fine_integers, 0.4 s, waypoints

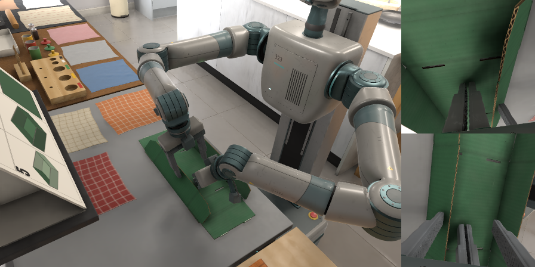R 558 14 842, -25 2 -97, -97 5 25, 90. L 552 51 799, -3 -59 -81, 100 -5 0, 4. Base. Camera 981 570 1549, -49 -60 -64, -79 61 4
55819,1438,84237,20362,-21531,-2766,8987,55244,5077,79926,19179,18157,-6172,437,0,0,0

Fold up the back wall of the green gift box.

55127,1410,83150,20262,-21442,-2870,8973,55293,5053,78549,19245,18286,-6083,719,2,-5,3
